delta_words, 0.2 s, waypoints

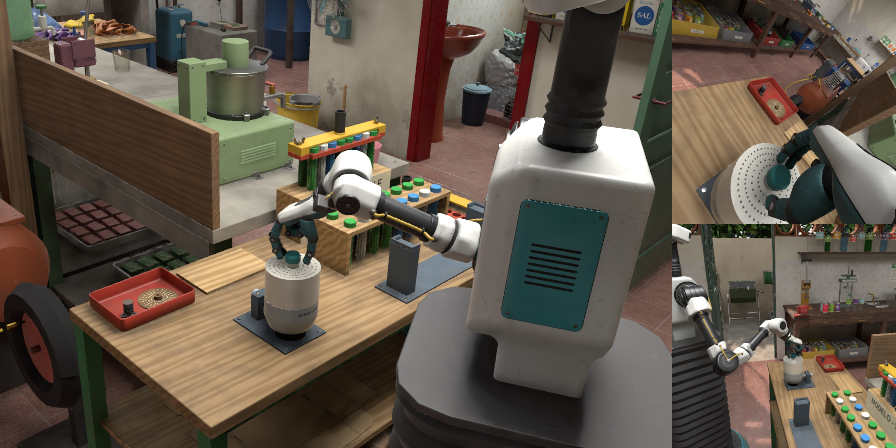R -44 689 1281, 0 100 1, -92 -1 38, 40, tips 15 19 125, 23 74 125, 6 74 125, -10 40 66, -21 39 60. Base. Camera 881, 3 43 90, 100 -6 0

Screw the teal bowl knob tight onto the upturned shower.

R up 2 near 1 tipnear 1 ccw 26 close 1t501501499r500500500l500500500 B500500500
